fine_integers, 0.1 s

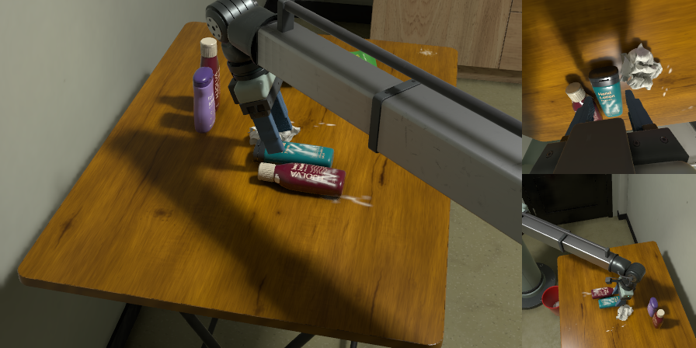R 958 5 792, -25 -24 -94, 69 -73 0, 56. Camera 64 638 1520, 67 -45 -59, -56 -83 0
95764,467,79219,27633,10970,-4936,5600

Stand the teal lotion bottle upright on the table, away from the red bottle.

95456,141,77325,27633,10973,-4931,5600
